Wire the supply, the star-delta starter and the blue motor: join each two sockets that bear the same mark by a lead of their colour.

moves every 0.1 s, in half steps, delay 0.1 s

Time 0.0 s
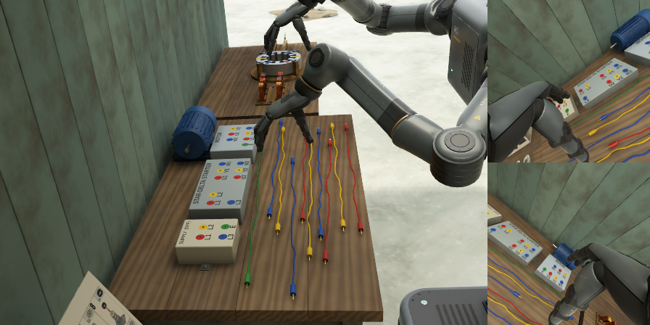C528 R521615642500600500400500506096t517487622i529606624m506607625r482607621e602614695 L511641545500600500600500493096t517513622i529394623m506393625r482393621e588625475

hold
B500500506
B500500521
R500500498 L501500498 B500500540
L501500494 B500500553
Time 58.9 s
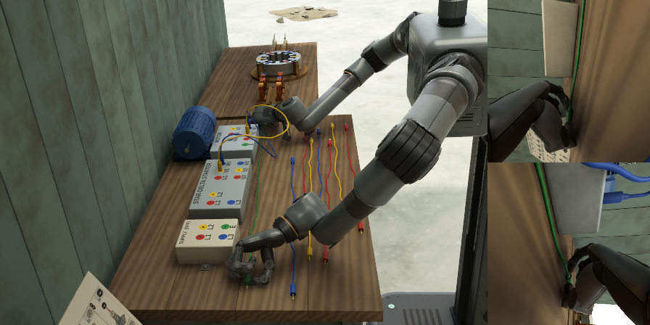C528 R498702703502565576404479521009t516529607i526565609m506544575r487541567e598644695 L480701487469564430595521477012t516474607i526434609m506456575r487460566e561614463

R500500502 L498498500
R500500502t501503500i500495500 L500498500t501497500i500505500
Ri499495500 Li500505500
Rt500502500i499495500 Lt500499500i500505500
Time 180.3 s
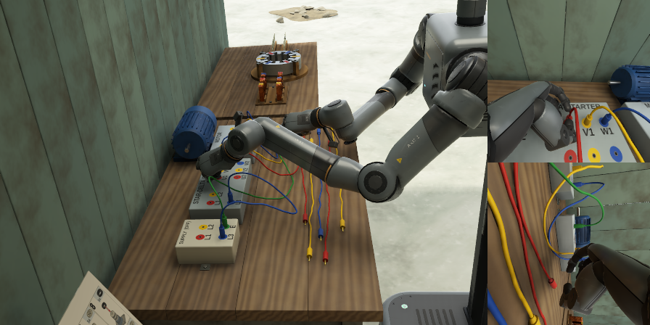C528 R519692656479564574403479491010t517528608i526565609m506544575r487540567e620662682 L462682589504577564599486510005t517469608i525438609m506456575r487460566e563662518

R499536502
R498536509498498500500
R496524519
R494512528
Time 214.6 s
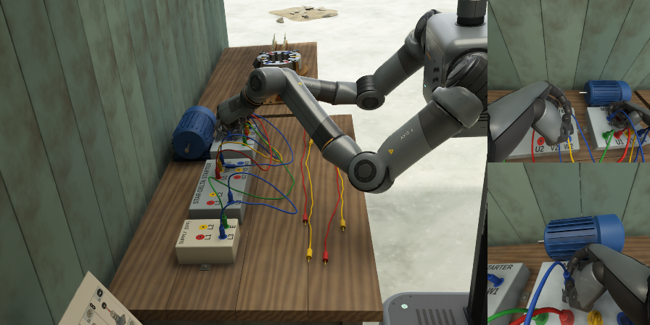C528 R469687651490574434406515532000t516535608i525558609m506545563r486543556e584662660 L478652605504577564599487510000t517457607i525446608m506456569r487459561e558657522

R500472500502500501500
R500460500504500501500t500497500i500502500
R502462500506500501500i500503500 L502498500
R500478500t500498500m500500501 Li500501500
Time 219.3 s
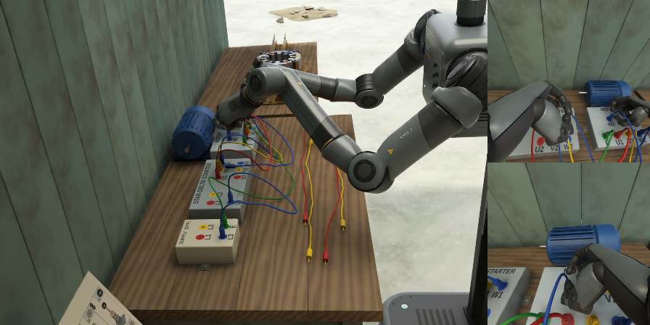C528 R468681651489577437406514532005t517531607i525561609m506544574r487540565e584661661 L478652605504577564599487510000t517457607i525446608m506456569r487459561e558657522

Rr500500501 L506500501493510504500t500503500i500498500m500500501r500500501
L515498503486520509500t500510501i500493500m500500504r500501504
L530498503480530513500t500514501i501490500m500500505r500501505
L546498504475536516500i501492501m500500504r500501504
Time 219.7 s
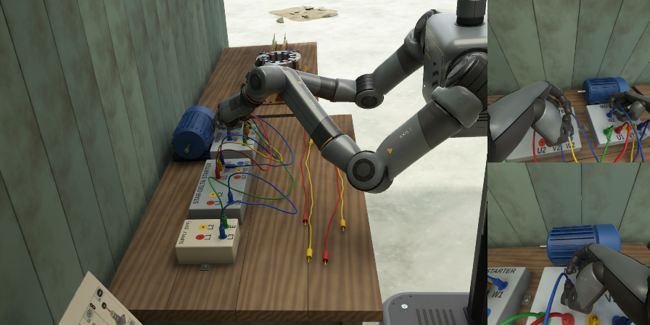C528 R469681651489576436406514532005t517532607i525561609m506544575r487540566e584662661 L479652605506581559600490503000t517460607i525444608m506456570r487459562e557656521

L559496505471538517500
L569496506471540517500t501502500m500500501r500500501
L571500506471540517500
L569506504471540517500
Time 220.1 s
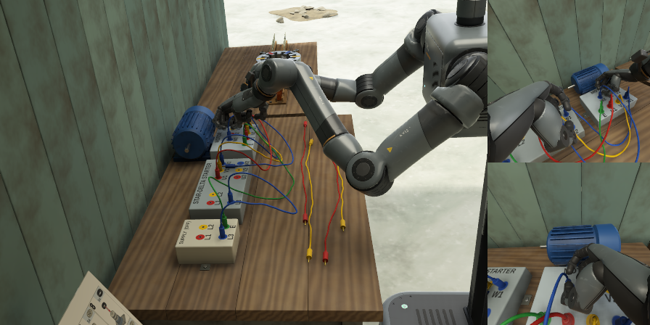C528 R469681651489576436406514532005t517532607i525561609m506544575r487540567e584662661 L492652606509592539597501475009t517471608i525436609m506456574r487460566e556655516

L557524505473540515500
L540550505473540515500
L526580504473538515500
L513602503476534514500
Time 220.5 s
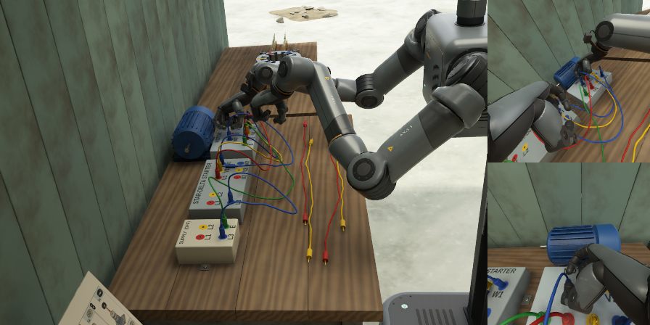C528 R469681651489576436406514532005t517532607i525561609m506544575r487540567e584662661 L504658606504599515584505447008t517471608i525436609m506456575r487460567e556654512

L504606501486522509500
L502596500493510504500e519518485
L502568500
L500544500
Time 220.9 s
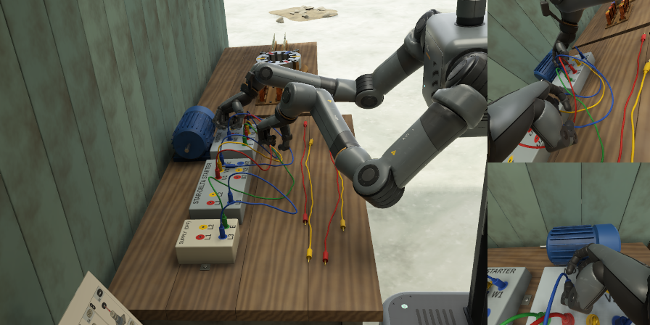C528 R468681651489577437406514532005t517532607i525561609m506544575r487540567e584662661 L505680606499600502573503432009t518471608i525436609m506456575r487460567e560657509

L500538500
L502540500
L502534500
L500526500
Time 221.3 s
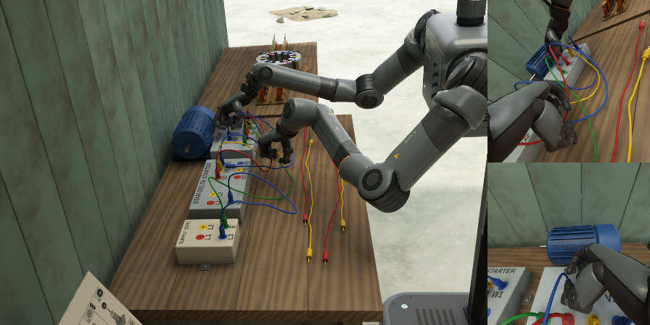C528 R469681651489577437406514532005t517532607i525561609m506544575r487540567e584662661 L506689606499600502573502432009t518471608i525436609m506456575r487460567e562660508

L500518500
L500512500
hold
hold
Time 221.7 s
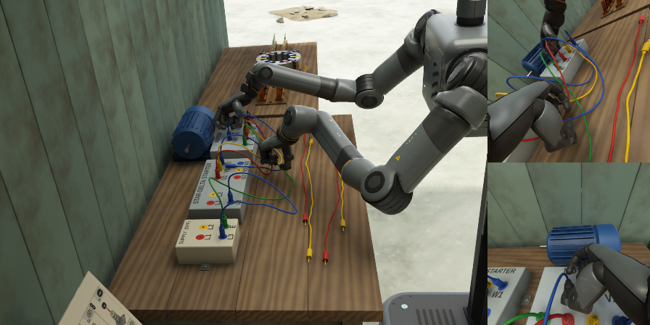C528 R469681651489577437406514532005t517532607i525561609m506544575r487540567e584662661 L506694606499600502573503432009t518471608i525436609m506456575r487460567e564661508

hold
Lt500494500i500505500
hold
Li500506500
Li500506500
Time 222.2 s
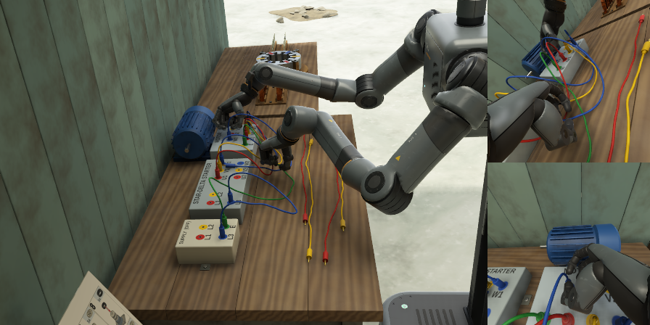C528 R469681651489577437406514532005t517532607i525561609m506544575r487540567e584662661 L505694606499600502573503432003t518467608i525439609m506456575r487460567e564661508

Li500506500
Lt500498500i500506500
Lt500497500i500506499
Lt500496500i500506499
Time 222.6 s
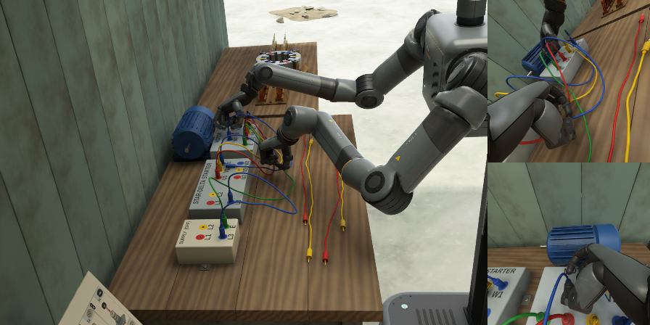C528 R469681651489577437406514532005t517532607i525561609m506544575r487540567e584662661 L505694606499600502573503432000t518465608i525446610m506456575r487460567e564661508

Lt500496500i500505499
Lt500495500i500503499
Lt500495499
Lt500494499
Lt500494499i500503498
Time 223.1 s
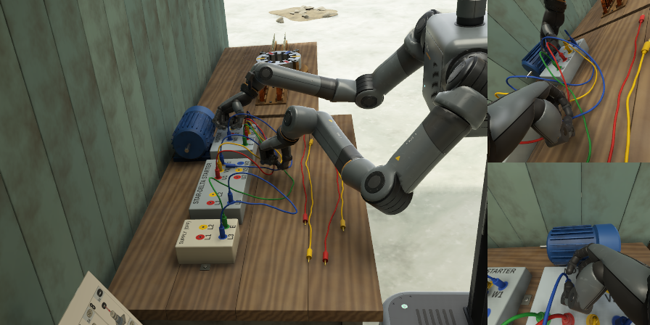C528 R469681651489577437406514532005t517532607i525561609m506544575r487540567e584662661 L505694606499600502573503432000t517461609i524450610m506456575r487460567e564661508

Lt501494499
Lt501498498i500502498
Lt502496497i500504497m500500499r500500499
Lt502493495i500507495m500500497r500500497
Lt502490495i499509494
Lm500500497r500500497
Lm500500497r500500497
